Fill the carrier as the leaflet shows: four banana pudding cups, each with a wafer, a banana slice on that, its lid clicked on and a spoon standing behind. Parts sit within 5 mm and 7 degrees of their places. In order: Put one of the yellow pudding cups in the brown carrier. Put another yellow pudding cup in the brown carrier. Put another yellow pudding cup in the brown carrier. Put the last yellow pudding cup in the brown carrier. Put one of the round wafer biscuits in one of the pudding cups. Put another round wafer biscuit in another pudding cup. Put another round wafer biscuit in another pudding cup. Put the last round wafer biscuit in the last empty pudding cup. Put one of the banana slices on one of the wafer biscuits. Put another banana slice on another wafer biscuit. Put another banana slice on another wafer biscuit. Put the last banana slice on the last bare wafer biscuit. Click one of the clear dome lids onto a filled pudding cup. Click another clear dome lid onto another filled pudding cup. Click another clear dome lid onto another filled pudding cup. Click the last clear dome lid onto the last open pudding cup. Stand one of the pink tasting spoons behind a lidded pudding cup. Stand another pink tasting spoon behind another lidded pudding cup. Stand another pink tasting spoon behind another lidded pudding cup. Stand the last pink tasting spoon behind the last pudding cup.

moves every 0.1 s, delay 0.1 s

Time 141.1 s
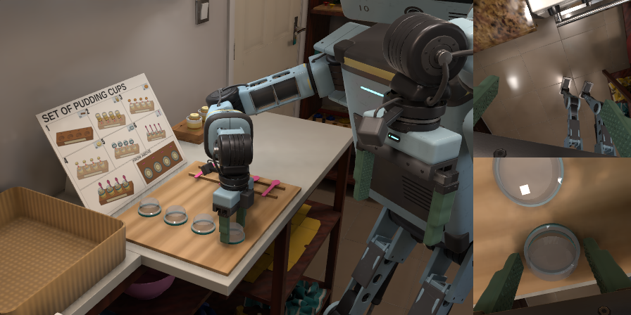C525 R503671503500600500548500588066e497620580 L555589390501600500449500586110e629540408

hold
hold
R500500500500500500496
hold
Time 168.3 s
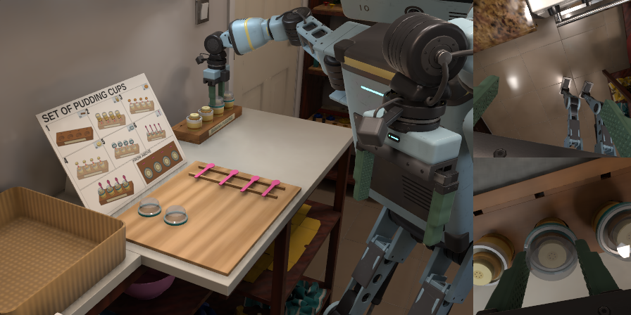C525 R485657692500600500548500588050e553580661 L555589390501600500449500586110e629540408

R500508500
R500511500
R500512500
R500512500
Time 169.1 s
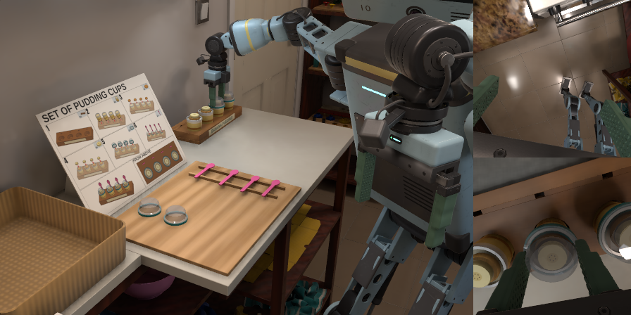C525 R485658692498600500548501588050e553581661 L555589390501600500449500586110e629540408

R500503500
R500501500
hold
hold
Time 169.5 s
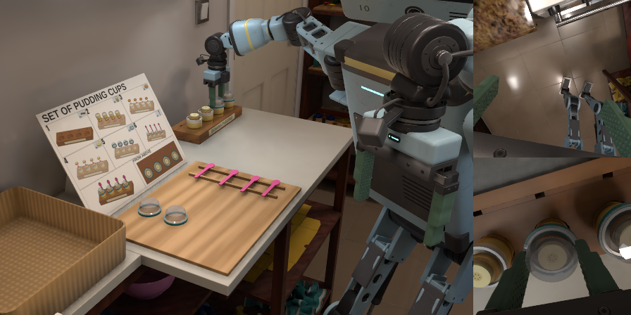C525 R485658692499600500548500588050e553580661 L555589390501600500449500586110e629540408

R500501501500500499510
R500501501500500499508
hold
hold
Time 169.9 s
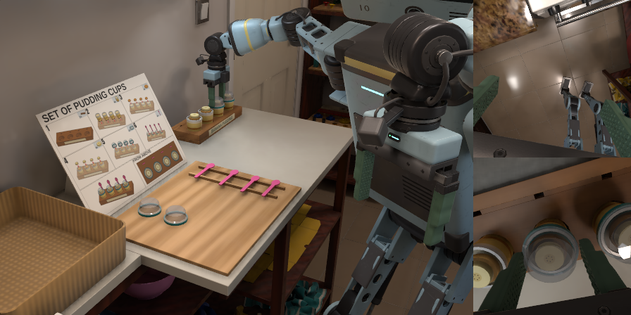C525 R485658692500600500548500588057e553581661 L555589390501600500449500586110e629540408

R500497499
R500491499
R500481497500500500508
R499472492
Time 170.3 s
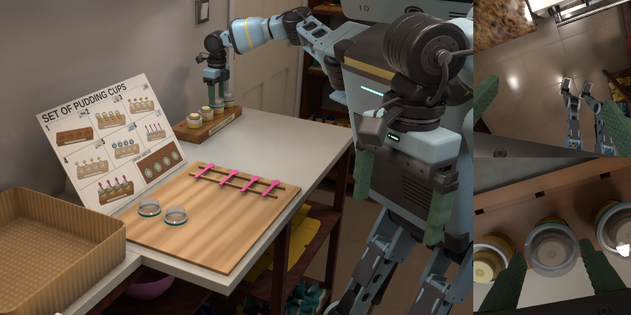C525 R485655692500600500548500588060e553580661 L555589390501600500449500586110e629540408

R498476480e511493501
R495489463
R494499452
R493503447
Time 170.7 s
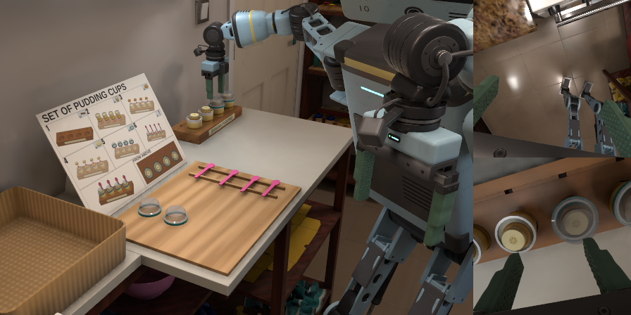C525 R484647680500600500548500588065e557577662 L555589390501600500449500586110e629540408

R494505446
R493505446
R493504445
R493504445
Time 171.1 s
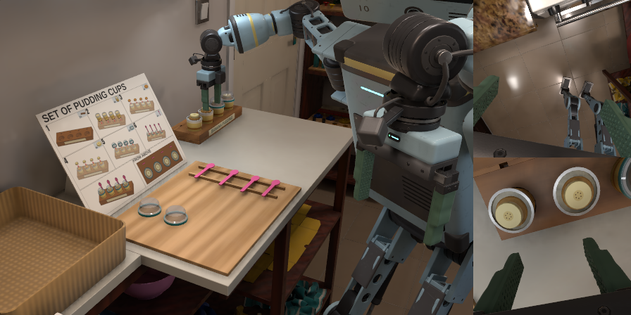C525 R482649656500600500548499588065e557574661 L555589390501600500449500586110e629540408

R494505446
R494505446500500501500e484510498
R493504445
R493504445
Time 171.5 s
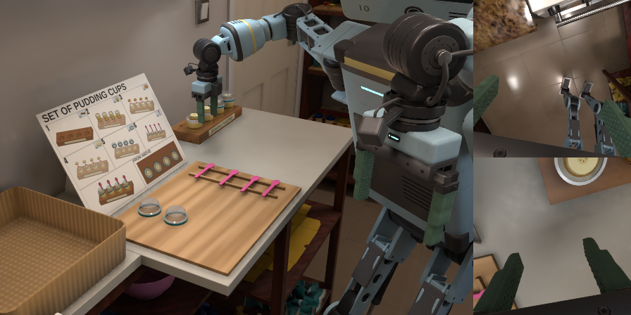C525 R480650632500600501548500588065e551577660 L555589390501600500449500586110e629540408

R494505446
R493505446
R493505445499500500500
R493504445
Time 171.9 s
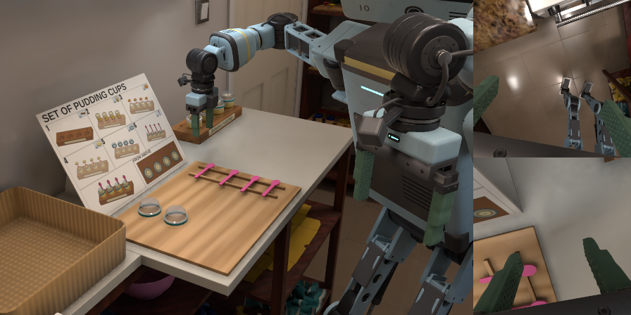C525 R478652608500600501548500588065e539583656 L555589390501600500449500586110e629540408

R493504446
R494505446
R494505445
R493504445
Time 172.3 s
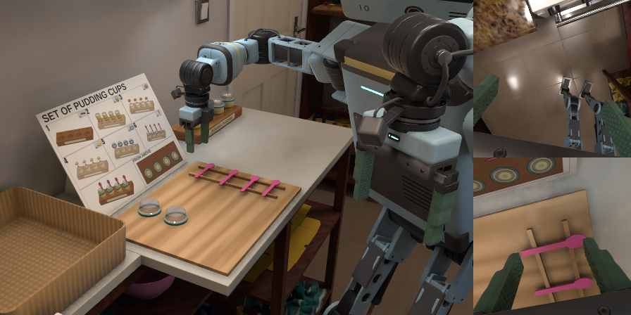C525 R476654581500600500548500588065e521596644 L555589390501600500449500586110e629540408

R493504445
R493504446e468519462
R493504446e470514459
R493504446e473515456
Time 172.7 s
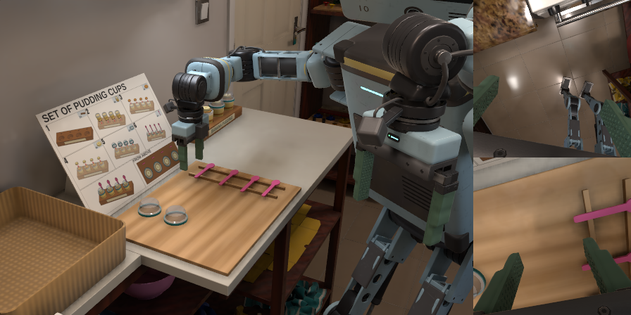C525 R474656560500600500548499588065e510604631 L555589390501600500449500586110e629540408

R494504445
R494506445
R494504447
R494504450
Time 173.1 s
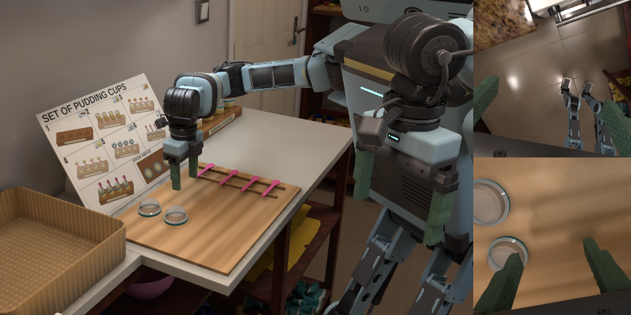C525 R471657536501600501548499588065e500610611 L555589390501600500449500586110e629540408

R495503459
R497502473
R498501486499500501500
hold
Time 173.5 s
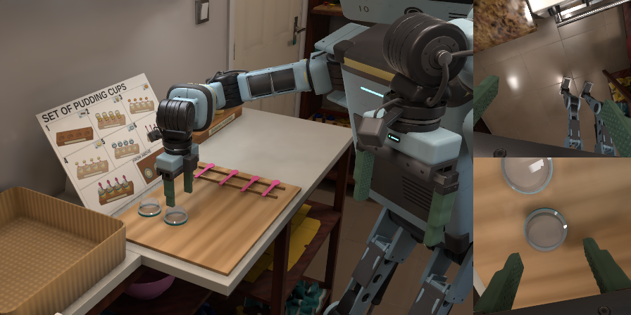C525 R470658521500600501548499588065e496613594 L555589390501600500449500586110e629540408

R500500499
hold
hold
R497506502
R494512503
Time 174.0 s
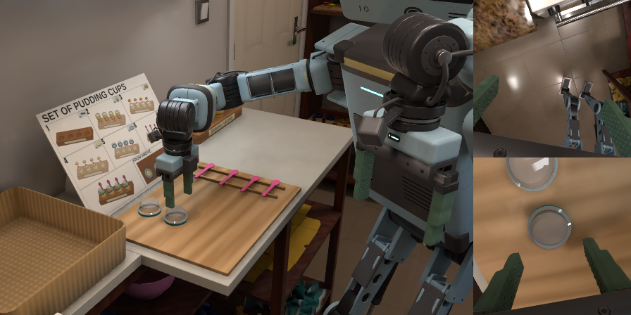C525 R470658520500600500548500588065e496613593 L555589390501600500449500586110e629540408

R494520503
R496525502e502506500
R498523501
R499515500
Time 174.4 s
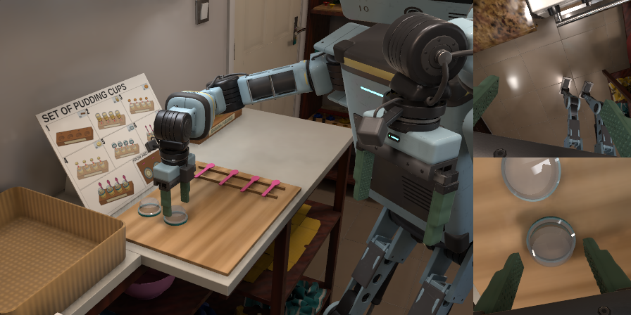C525 R467668521500600500548500588065e497616593 L555589390501600500449500586110e629540408

R501509500
hold
hold
R499499500500500500481
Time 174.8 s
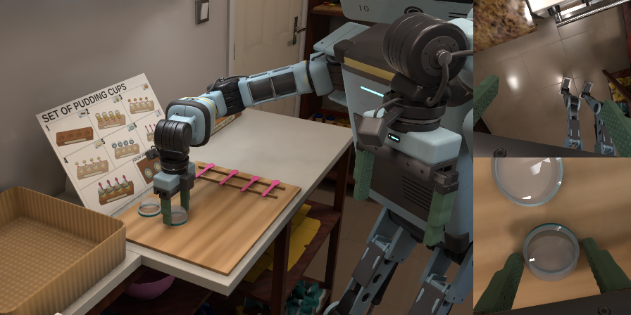C525 R468671521500600500548500588065e497617593 L555589390501600500449500586110e629540408

hold
hold
hold
hold
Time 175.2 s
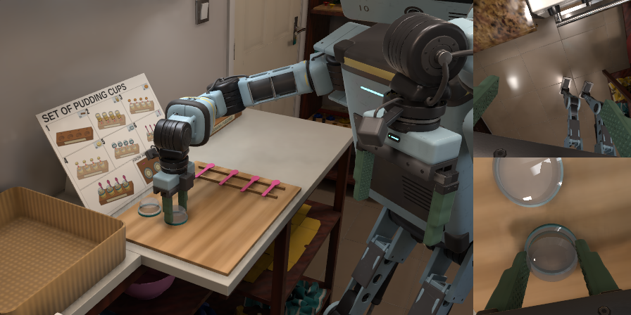C525 R467671521500600500548500588048e497617593 L555589390501600500449500586110e629540408

hold
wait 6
R501494500
R501486503
R502477514
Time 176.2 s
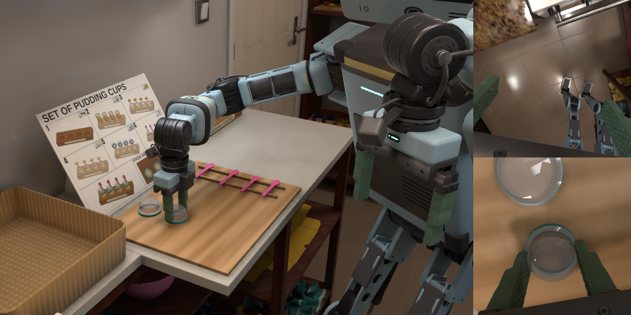C525 R468668521500600500548500588048e497616593 L555589390501600500449500586110e629540408

R504473526
R505479539
R507488549
R508493554
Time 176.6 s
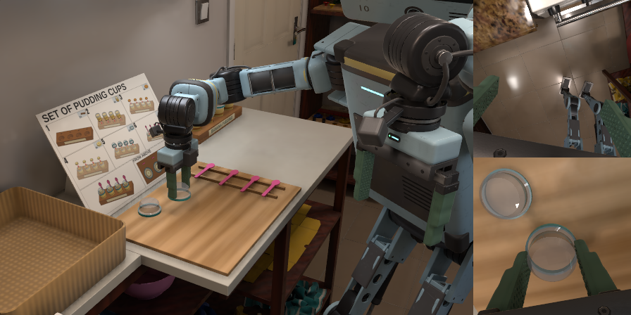C525 R469659537499600500548501588048e499612609 L555589390501600500449500586110e629540408

R508494553
R507494553e521483544
R507494553e524480543
R507494553
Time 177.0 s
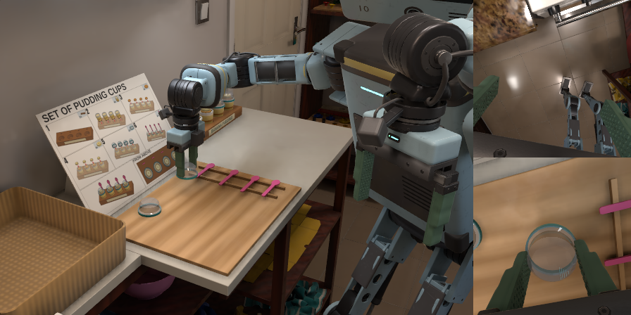C525 R472656561500600500548500588048e509605630 L555589390501600500449500586110e629540408

R506494553
R506494554
R506494554
R505494553501500499500
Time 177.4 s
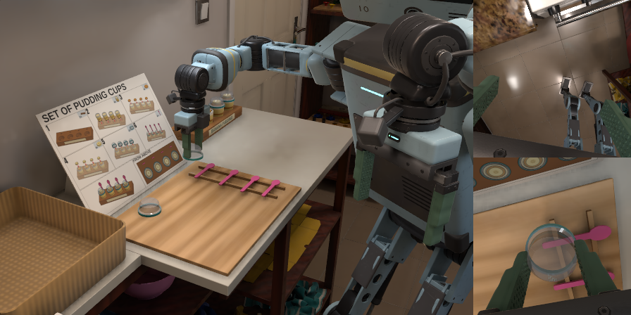C525 R474654582500600499548501588048e519598642 L555589390501600500449500586110e629540408

R504493553
R504494553
R505494553
R505494554
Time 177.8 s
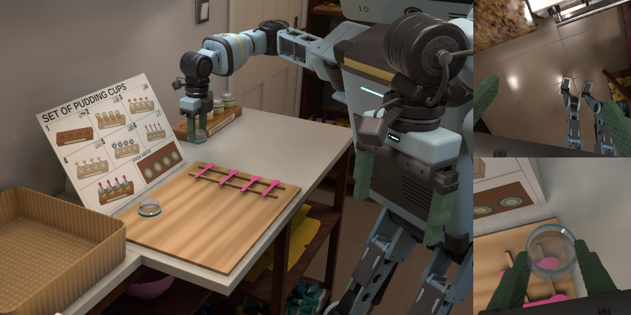C525 R475652605500600500548500588048e532588653 L555589390501600500449500586110e629540408

R504494554e528484511
R503494553e526487509
R502494553e523490507
R503494554
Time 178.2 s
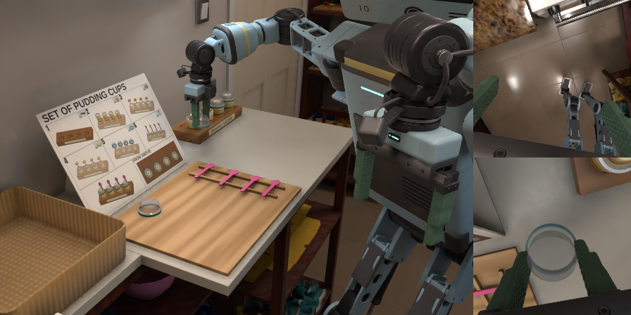C525 R476649628500600500548500588048e545580658 L555589390501600500449500586110e629540408

R502494554
R502494554
R502494553
R501494553
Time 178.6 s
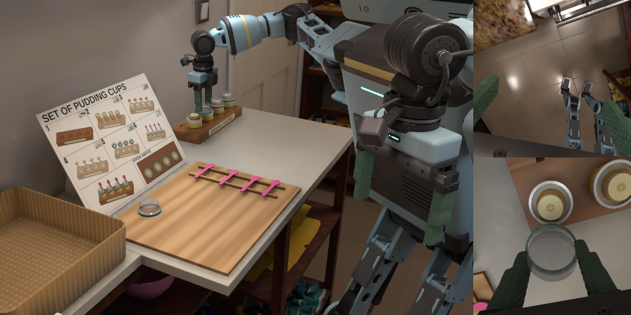C525 R476647652500600500548500588048e551576660 L555589390501600500449500586110e629540408

R501495551
R501501541
R501508529
R500513515
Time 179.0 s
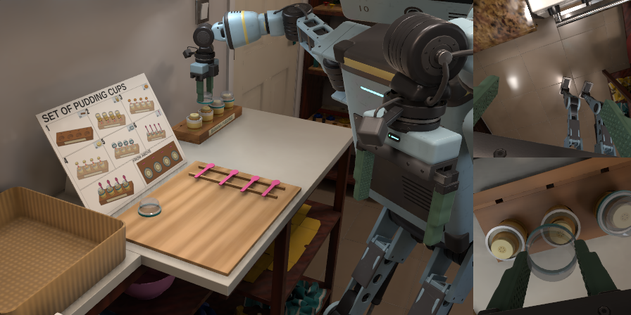C525 R476646672500600500548501588048e552577660 L555589390501600500449500586110e629540408

R500514505
R500509500
R500503500
hold
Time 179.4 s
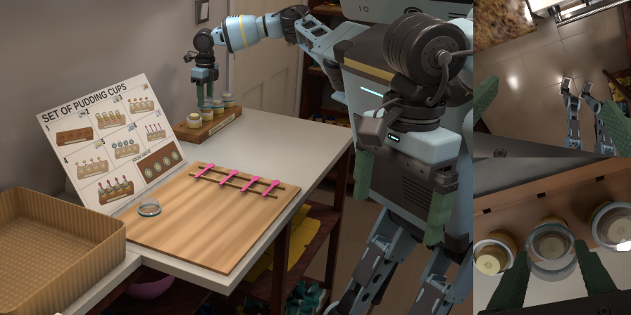C525 R476651675500600500548500588048e550578660 L555589390501600500449500586110e629540408

hold
R501504499502500503497
R502508498504500506500
R502509498503500506500
R501507499502500505506
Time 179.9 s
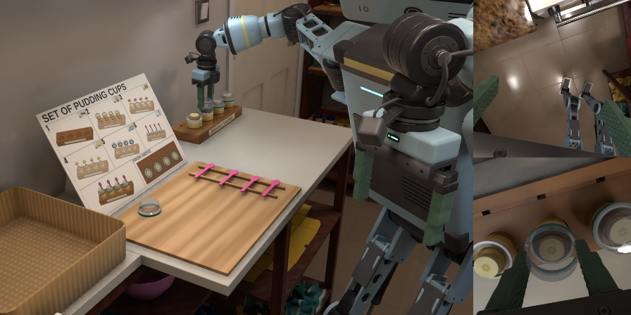C525 R476653674495600503548500588049e553577660 L555589390501600500449500586110e629540408

R500506500
R500504500
R499502501
R498500501
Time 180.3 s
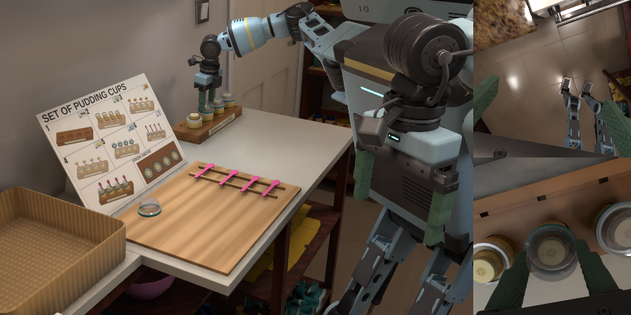C525 R477655674491599505548500588050e554576661 L555589390501600500449500586110e629540408

hold
R499501500
R500502501499500497500
R500503500497500495500
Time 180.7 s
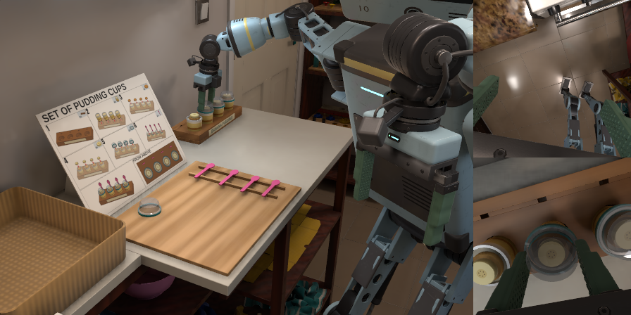C525 R476655674491599505548500588050e554577661 L555589390501600500449500586110e629540408

R499503500497500494500
R500502500497500495500
R500501500498500497500
hold
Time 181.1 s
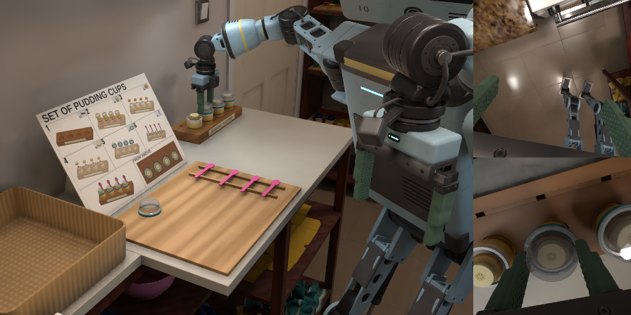C525 R476657674499600500548500588050e549579660 L555589390501600500449500586110e629540408

hold
R500504500
R500507500
R500509500
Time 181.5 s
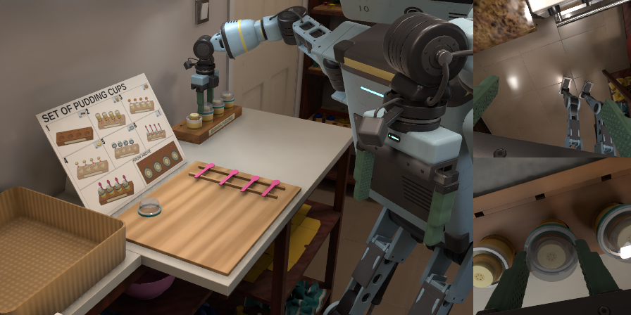C525 R476657674500600500548500588050e549579660 L555589390501600500449500586110e629540408

R500511500
R500513500500499499504
R500513500
hold
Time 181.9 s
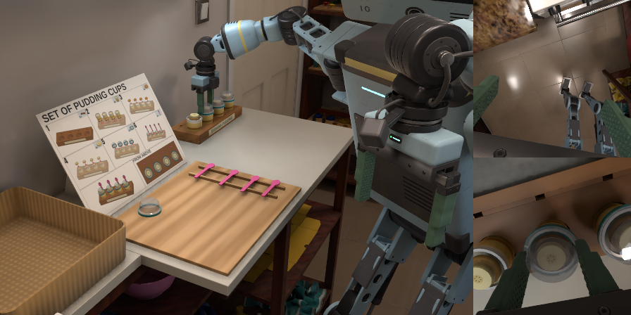C525 R476658674499600500548501588050e549580660 L555589390501600500449500586110e629540408

R500512500
R500509500
R500506500
R500504500
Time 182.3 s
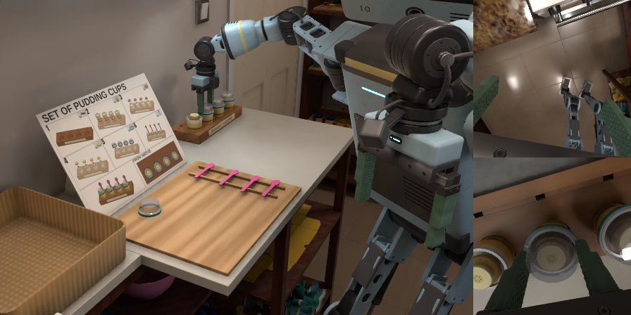C525 R476658674499600500548501588050e549579660 L555589390501600500449500586110e629540408

R500502500
hold
hold
R500502500500500499510
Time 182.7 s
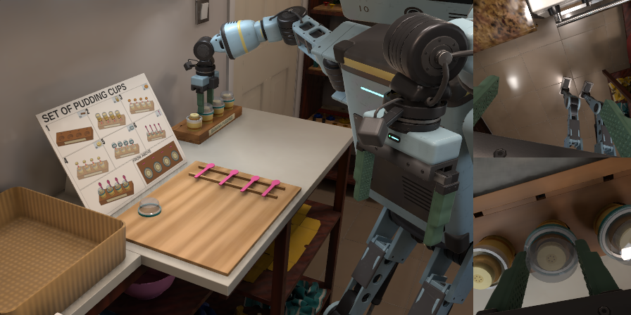C525 R476658674499600500548501588050e549579660 L555589390501600500449500586110e629540408

R500502500500500499508
hold
hold
R500498500
